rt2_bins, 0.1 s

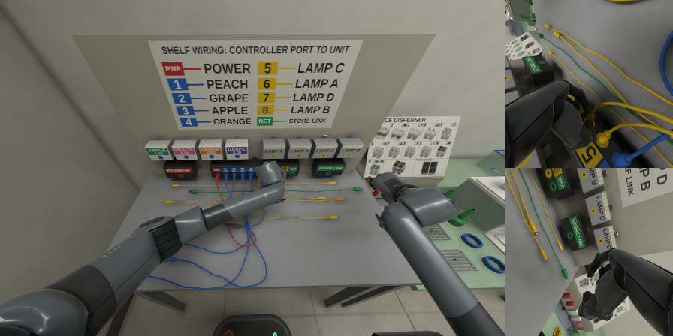R 478 -465 143, 27 -53 -81, 96 22 17, 16, tips 17 24 107, 26 68 109, 6 44 75, -13 41 67. L 647 -90 55, 72 35 -60, -11 91 40, 1, tips 17 -32 108, 25 -55 108, 6 -45 63, -14 -43 57. Base. Camera 129 -3 617, 72 -2 -70, -3 -100 0

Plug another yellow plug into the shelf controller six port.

0 128 128 128 128 128 128 213 128 128 128 128 128 128 128 128 128 128 128 128 129 128 128 128 128 128 255 128 128 128 128 128 128 128 128 128 128 128 128 128 128 128
